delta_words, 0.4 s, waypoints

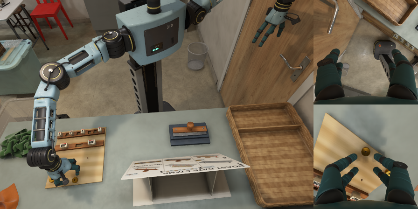R -428 811 236, 0 100 1, -73 1 -68, 35, tips 19 -26 131, 19 25 131, -19 26 131, -19 -26 131. L 505 515 777, 0 100 0, -84 0 -55, 112, tips 19 66 131, 19 -66 131, -19 -66 131, -19 66 131. Base. Camera 863, -4 80 60, 100 5 0

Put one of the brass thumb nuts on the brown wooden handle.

R down 28 near 1 close 1t500501500i500500500m500499500r500501500 L right 0 tipaway 0 B500500500
